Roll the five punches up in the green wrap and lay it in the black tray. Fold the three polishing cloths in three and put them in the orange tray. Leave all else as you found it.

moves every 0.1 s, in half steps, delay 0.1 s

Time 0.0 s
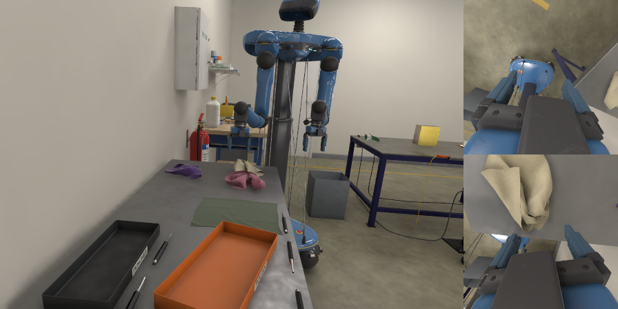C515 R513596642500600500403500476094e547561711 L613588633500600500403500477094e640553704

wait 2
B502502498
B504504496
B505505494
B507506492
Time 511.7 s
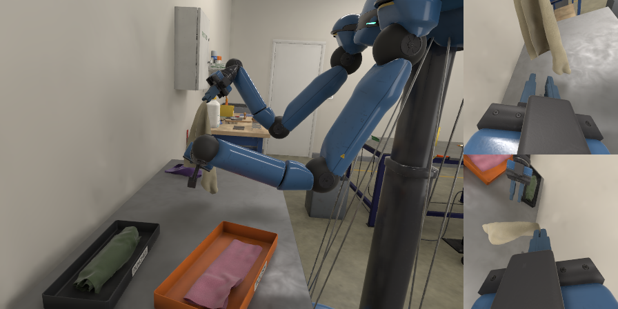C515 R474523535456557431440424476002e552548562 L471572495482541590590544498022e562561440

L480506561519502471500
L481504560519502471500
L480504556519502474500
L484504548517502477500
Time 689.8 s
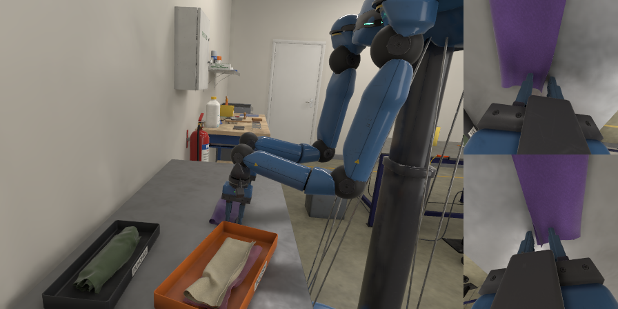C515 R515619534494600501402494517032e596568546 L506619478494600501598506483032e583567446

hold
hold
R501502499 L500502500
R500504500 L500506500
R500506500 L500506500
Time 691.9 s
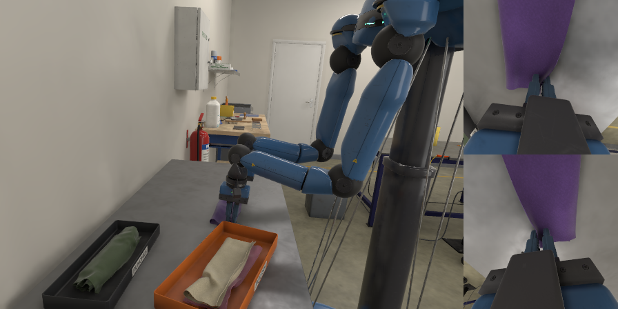C515 R512619534493600501402493517012e594568546 L504619478494600502598506483010e581567447

R494508500500500497495 L494508500
R496508501500500497495
hold
R499506501
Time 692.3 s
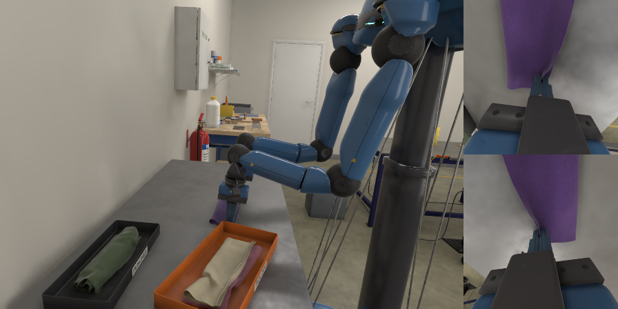C515 R511619534494600501402494517004e593568546 L503619478494600501598506483002e580567448

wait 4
L499496501
L500492500500500500530
L500492500
L503490500
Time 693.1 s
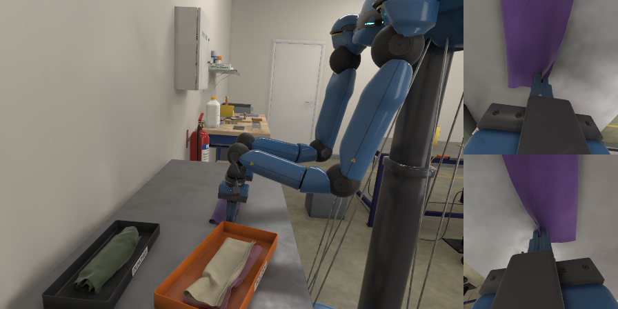C515 R511619535494600502402494517004e593568546 L503618478494600501598506483002e580567448

L506490500501500501500
L506492500
L504492499
L503492500
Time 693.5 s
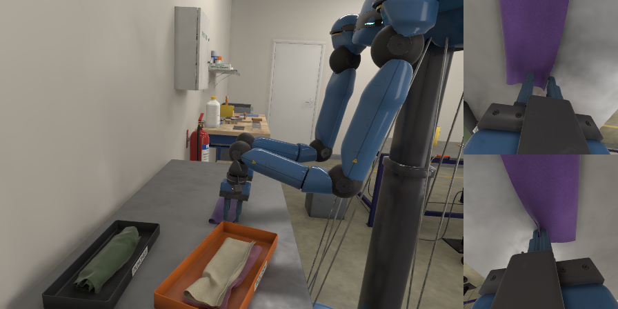C515 R511619535494600502402494517004e593568546 L504616478493600502598507483032e581567447

L503492500
L504490501499500501500
L503492500500500503500
L503494500
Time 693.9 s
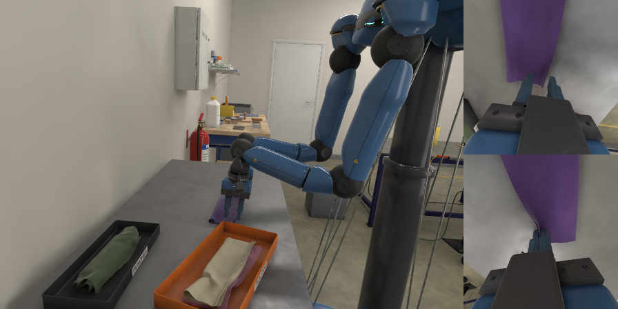C515 R511619535494600502402494517004e593568546 L505614478493600501598507483032e582567447

hold
hold
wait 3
L497502500
hold
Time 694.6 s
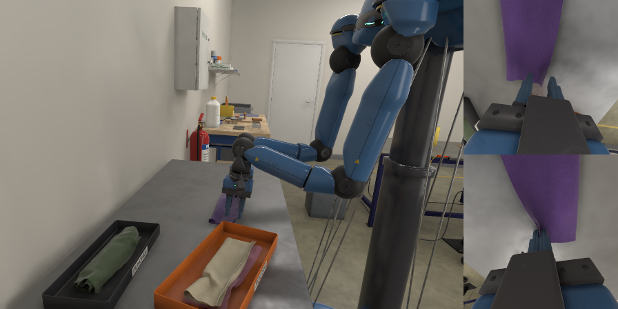C515 R511619535494600502402494517004e593568546 L505613478492600502598508483032e583567447

L497500500
hold
L499500501
L499500501500500500504
L501504501
L506510503
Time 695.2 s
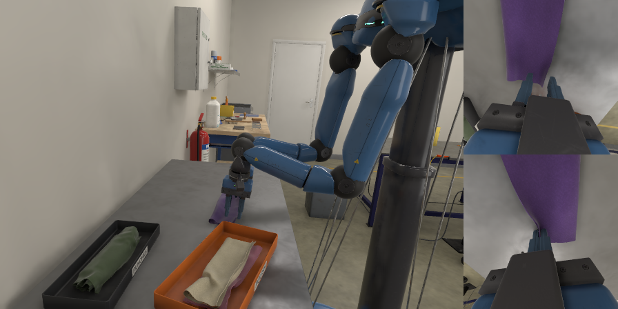C515 R511619535494600502402494517004e593568546 L505614478492600502598508483032e582567447

L507514501
L507514501
L504514501
L500514500
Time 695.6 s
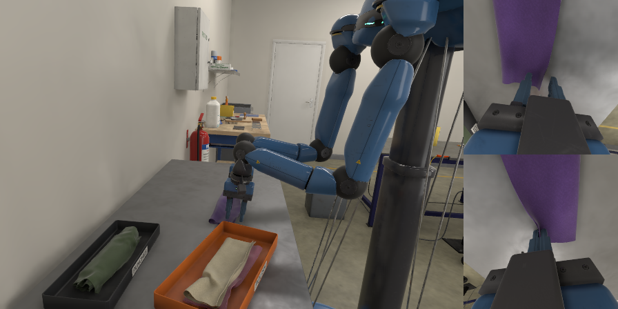C515 R511619535494600502402494517004e593568546 L507616478492600502598508483036e584567446

L497510500
L497508500
L496504501
L493502502
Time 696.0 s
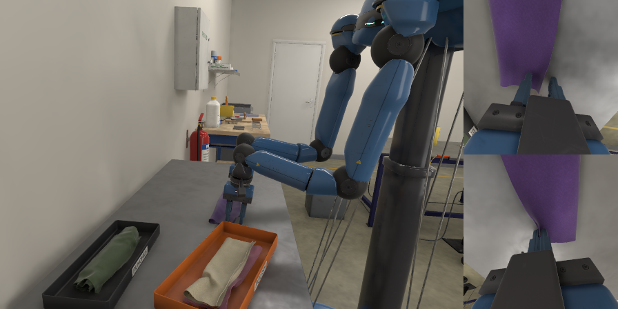C515 R511619535494600502402494517004e593568546 L506619478492600502598508483036e584567446

L490500502
L490500502
L493500502
L493500502
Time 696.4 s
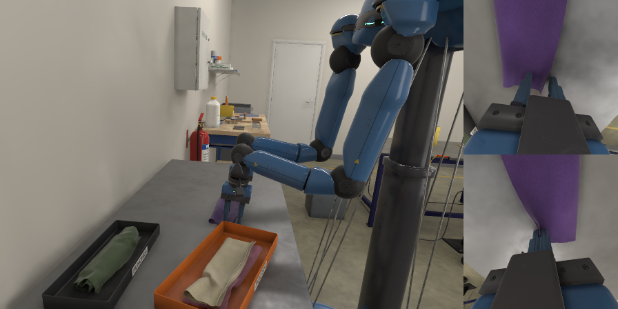C515 R511619535494600502402494517004e593568546 L505619478492600502598508483036e583567447

hold
hold
hold
L501498501499500496500
L504496501497500492500
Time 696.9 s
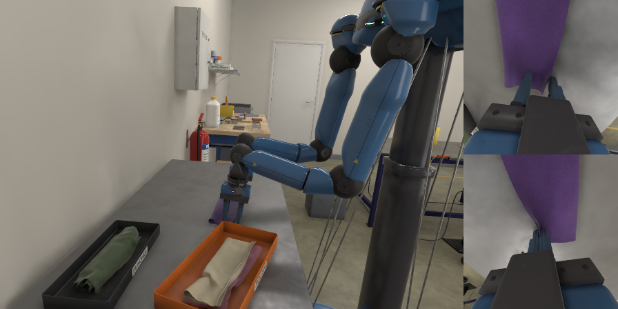C515 R511619535494600502402494517004e593568546 L504619479492600502598508483036e582567447

L504496501497500489500
L506496500497500486500
L506498500495500485500
L507500501497500486500
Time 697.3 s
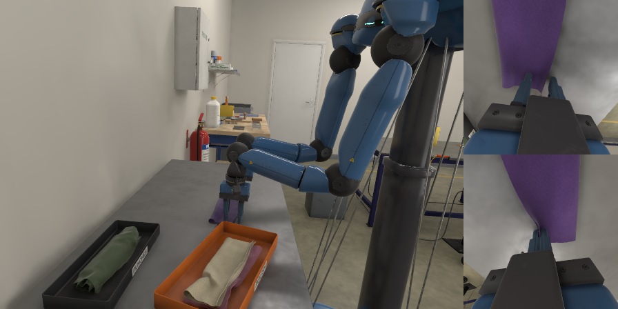C515 R511619535494600502402494517004e593568546 L505618479502600499599498483036e577566449

L507500501498500487500
L503500500498500490500
hold
hold
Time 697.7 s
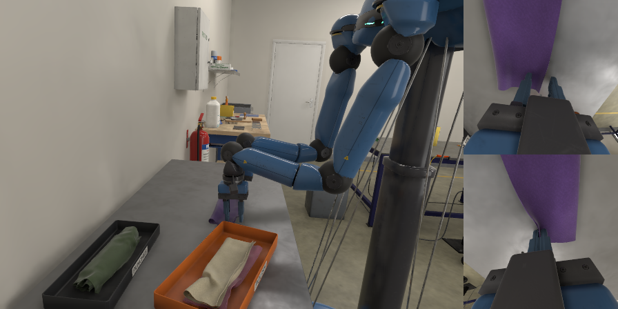C515 R511619535494600502402494517004e593568546 L507618479510600498598490483036e574565450

hold
L499500501500500500495
L496502501500500500490
L493502502
L493500502500500500486
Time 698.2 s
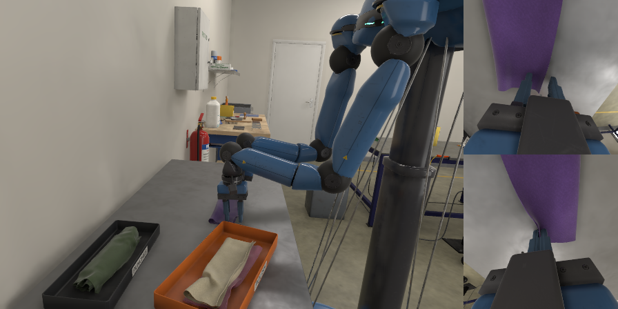C515 R511619535494600502402494517004e593568546 L506618479510599497598490483026e574565450

L493500502
L493502502500500500494
L493502502
L493500502500500500495
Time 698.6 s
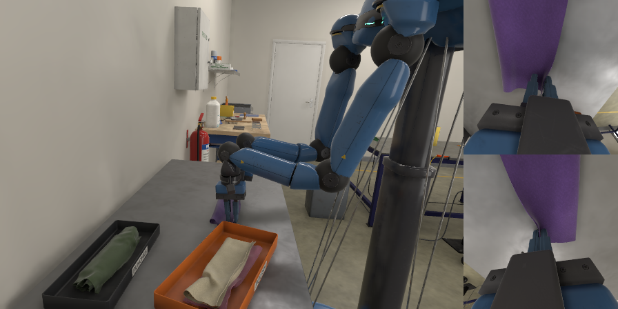C515 R511619535494600502402494517004e593568546 L505618479510599498598490483015e572565451

L493500502
L493500502500500500495
L493500502500500500495
L494502500
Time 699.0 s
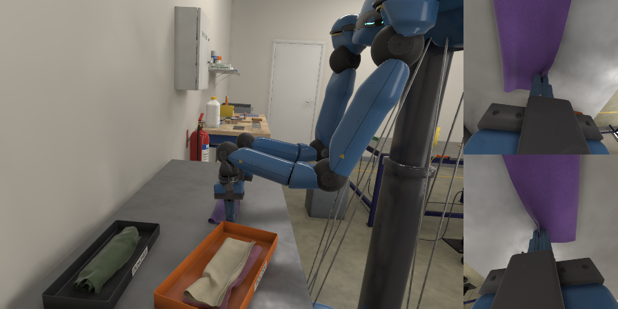C515 R511619535494600502402494517004e593568546 L503618479510599498598490483003e571564451

hold
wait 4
L497502500
L494504500501500499500
L490504502
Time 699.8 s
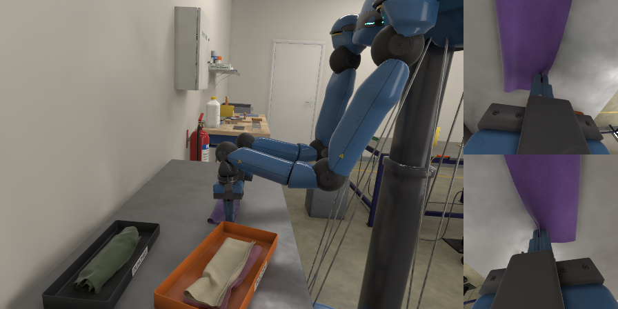C515 R511619535494600502402494517004e593568546 L503618479510599498598490483003e570564451

L490504502
L492504500
L492502500
L492502500
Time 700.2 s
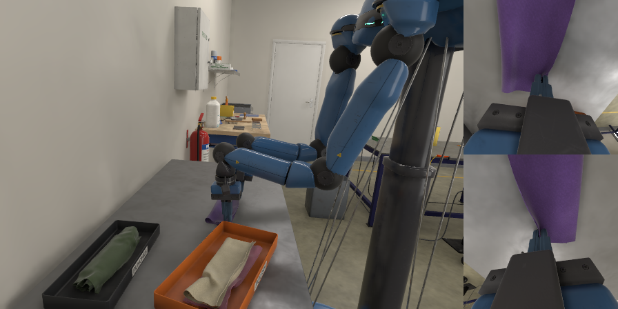C515 R511619535494600502402494517004e593568546 L501619480511599498598489483002e569563452

hold
L497502500
hold
hold
L497500500501500501512
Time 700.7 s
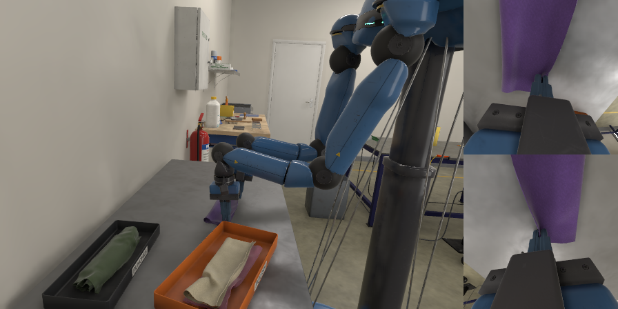C515 R511619535494600502402494517004e593568546 L500619480510599498598489483002e568563452

L497498500501500504500
L500498500500502506500
L501496501500504508531
L501498501500502508500
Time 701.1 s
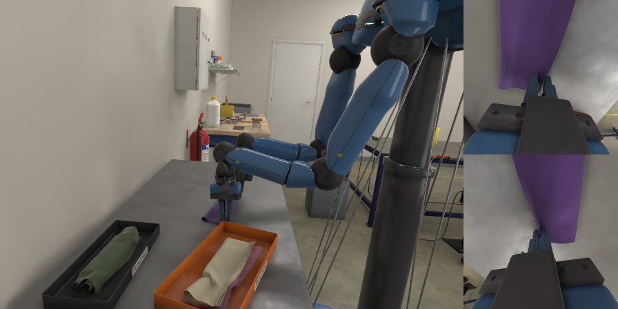C515 R511619535494600502402494517004e593568546 L500618479507600499598493482021e569564451

L501500501502502507500
L500500500503502508500
L501498499503502508500
L503500500502502507500
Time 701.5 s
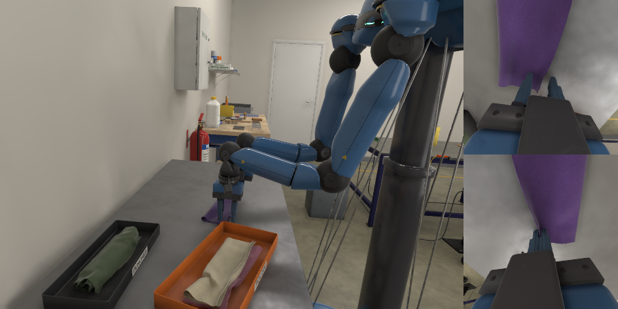C515 R511619535494600502402494517004e593568546 L500618479500600500598500480034e573565450

L501500501502500507500
L501502501502500507500
L500504500500500506500
L500504500500500506500
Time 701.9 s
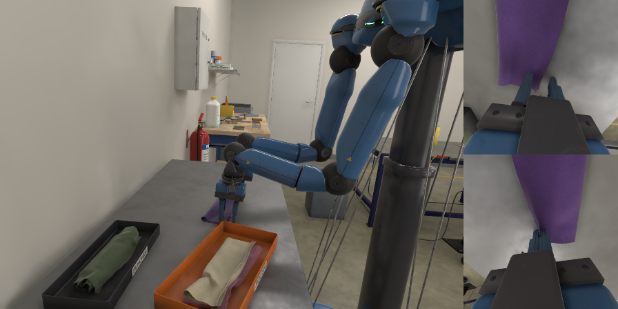C515 R511619535494600502402494517004e593568546 L501618479495600501598505480034e577566449

L500504500501500504500
hold
hold
hold
L499496501
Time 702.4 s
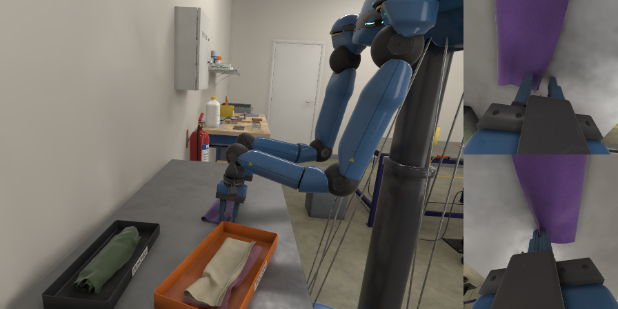C515 R511619535494600502402494517004e593568546 L501619479493600502598508480034e579566448

L499490501499502501500
L499488501
L499488501500504500500
L494488503500506500500
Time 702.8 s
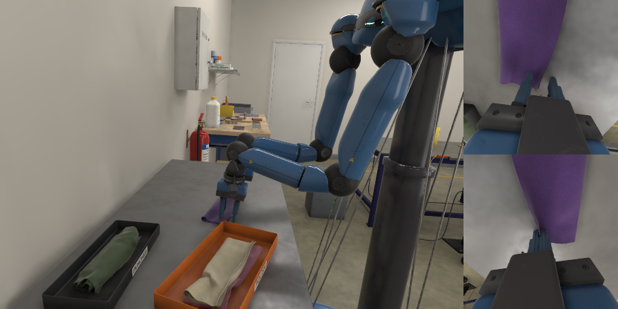C515 R511619535494600502402494517004e593568546 L501616480492600502597508478034e579566448

L492492503500508500500
L492502503500508500500
L493508502
L496510501500502500500
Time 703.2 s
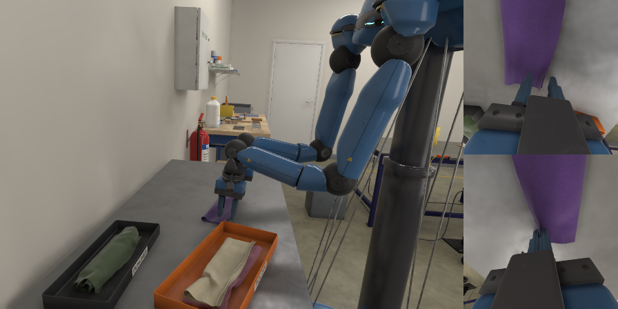C515 R511619535494600502402494517004e593568546 L499616480492600502596508473034e577566449

L499510501
L500508500
L500506500
L500504500
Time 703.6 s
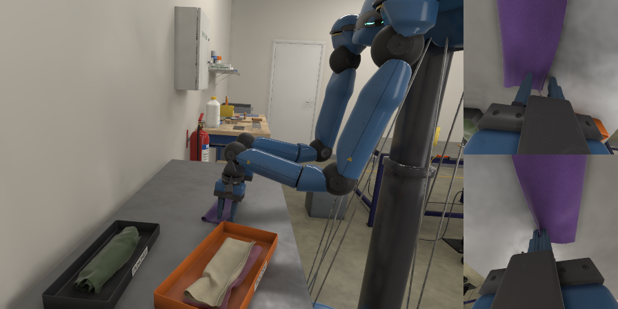C515 R511619535494600502402494517004e593568546 L499618480492600502596508473034e577566449

hold
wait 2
L499504501
L499506501
L497506500
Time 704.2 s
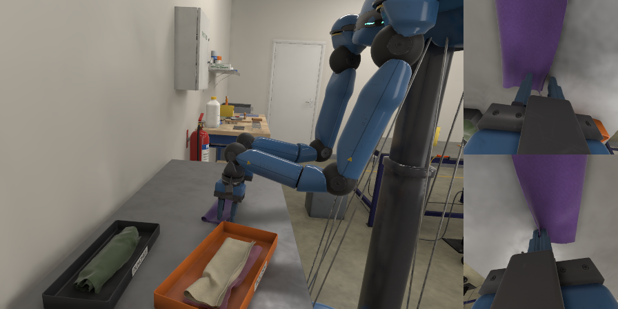C515 R511619535494600502402494517004e593568546 L499618480492600502596508473034e577566449

L497506500
L499508501
L499508501500500500497
hold
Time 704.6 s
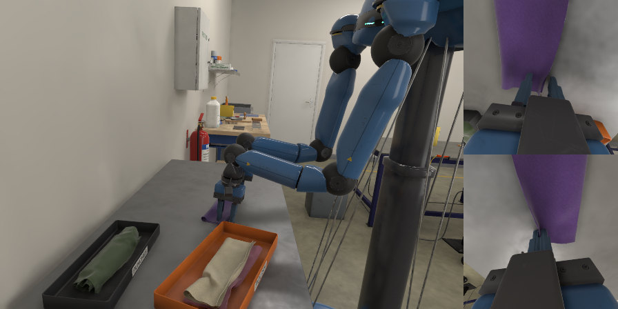C515 R511619534494600502402493517004e593568546 L499619480492600502596508473034e577566449

L496508501500500500493
L493506502
L492506503500500500495
L492506503
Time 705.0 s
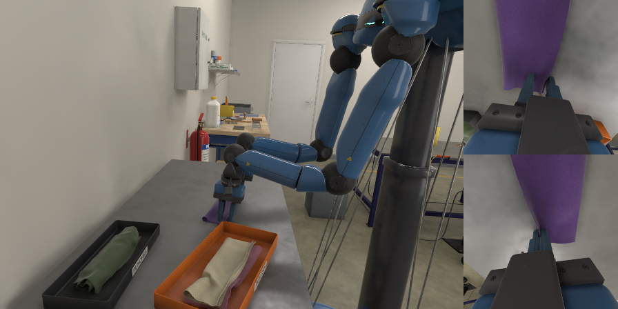C515 R511619535493600502402493517004e593568546 L499619480492600502596508473028e577566449

L493506502500500500495
L494506500
L496508501500500500496
L494506500
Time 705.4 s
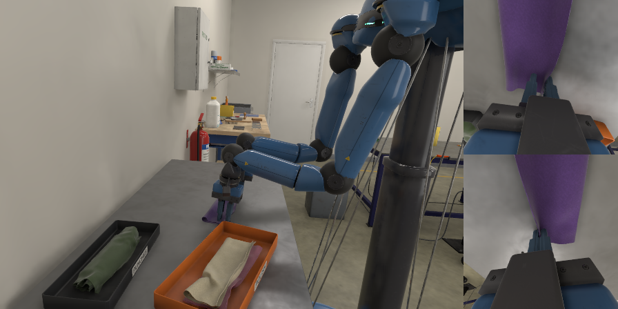C515 R511619535494600502402493517004e593568546 L497619481492600502596508473019e576566449

L494506500500500497494
L494508500
L494508500500500500495
L494508500500500500495
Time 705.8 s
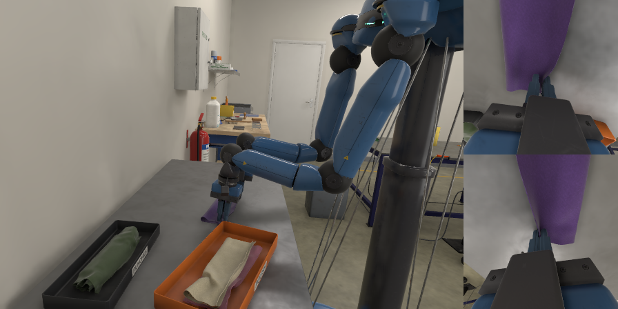C515 R511619535494600501402493517004e593568546 L496619481492600502596508473010e574565450

L496508499
hold
hold
L499508499
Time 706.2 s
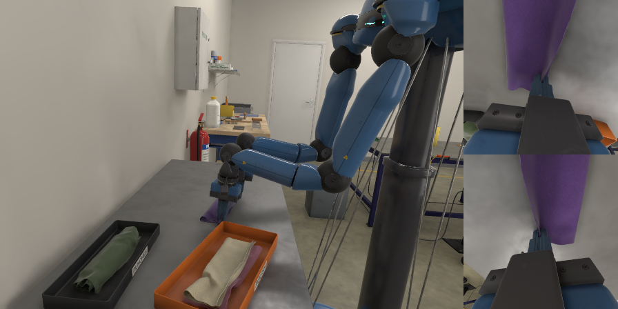C515 R511619534494600501402493517004e593568546 L496619481492600502596508473004e574565450

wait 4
R501504501 L499506499
R501502501500502500500 L499504499
R500498500500504500500 L499500499
R500494500500504500500 L500498497
R499490501500504500500 L500494497
